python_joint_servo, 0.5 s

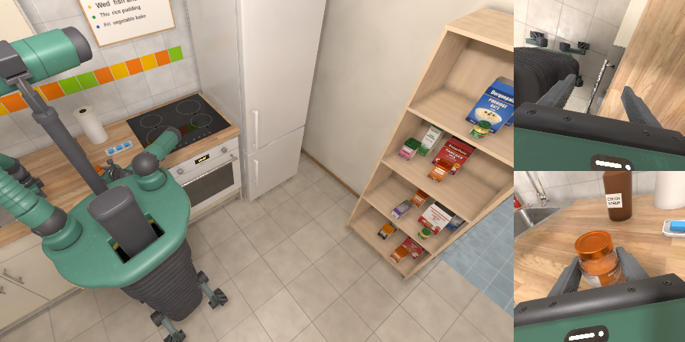R joints 56 104 49 130 -27 -59 101, 523 -52 60, 86 37 -34, 39 -92 0, 59. L joints 29 18 30 128 -15 37 -80, 393 210 171, 0 0 -100, 100 -2 0, 80. Torso joints 783. Base. Camera -832 14 1226, 46 -46 -76, -71 -70 0
right.servo_j([0.986, 1.815, 0.857, 2.268, -0.469, -1.022, 1.758])
right.gripper.move(0.059)
left.servo_j([0.512, 0.314, 0.521, 2.232, -0.256, 0.651, -1.402])
left.gripper.move(0.080)
torso.move(0.783)
base.move(0.000, 0.000, 0.000)

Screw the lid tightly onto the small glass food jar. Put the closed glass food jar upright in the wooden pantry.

right.servo_j([1.005, 1.809, 0.849, 2.274, -0.484, -1.009, 1.769])
right.gripper.move(0.049)
left.servo_j([0.495, 0.305, 0.524, 2.238, -0.258, 0.653, -1.379])
base.move(-0.020, -0.047, -0.098)
